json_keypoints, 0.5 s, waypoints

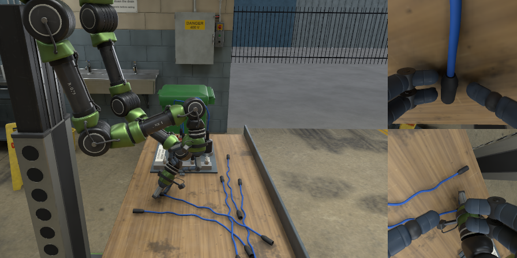R 435 -145 224, -50 5 -87, -81 34 48, 26, tips 0 -22 130, 12 21 130, -12 21 131. L 341 3 4, -32 23 -92, -43 -90 -8, 30, tips 0 24 129, 12 -23 130, -12 -23 131. Base. Camera 492 -1095 750, 0 93 -36, 100 1 1
{"right": {"points": [494.4, -151.0, 328.2, 453.5, -152.8, 213.0, 416.0, -136.9, 235.5], "thumb": [0.0, -22.3, 129.6], "index": [11.5, 21.3, 130.4], "middle": [-11.5, 21.1, 130.6]}, "left": {"points": [379.4, -25.6, 114.1, 330.5, -19.7, 1.9, 351.7, 24.9, 5.9], "thumb": [0.0, 23.7, 128.6], "index": [11.5, -23.0, 130.2], "middle": [-11.5, -22.9, 130.7]}, "base": [0.0, 0.0, 0.000]}

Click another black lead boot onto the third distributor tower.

{"right": {"points": [494.7, -151.0, 328.2, 453.5, -152.7, 213.2, 416.5, -137.1, 235.4], "thumb": [0.0, -21.7, 129.0], "index": [11.5, 21.2, 130.5], "middle": [-11.5, 21.3, 131.0]}, "left": {"points": [379.4, -25.4, 111.3, 333.7, -12.1, -0.2, 348.4, 18.6, 2.7], "thumb": [0.0, 16.0, 129.7], "index": [11.5, -15.1, 130.8], "middle": [-11.5, -13.3, 130.7]}, "base": [0.1, 0.0, 0.000]}
